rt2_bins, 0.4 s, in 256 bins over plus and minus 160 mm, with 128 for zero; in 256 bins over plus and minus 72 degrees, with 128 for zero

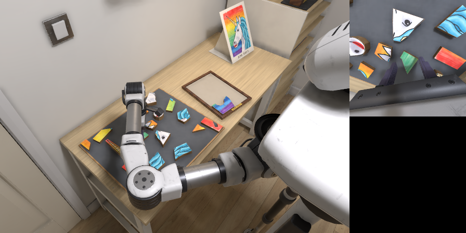R 712 91 57, 0 0 -100, -70 71 0, 58. Base. Camera 188 458 842, 45 -49 -74, -74 -67 0

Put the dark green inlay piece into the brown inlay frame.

0 130 135 126 128 128 130 122 128 128 128
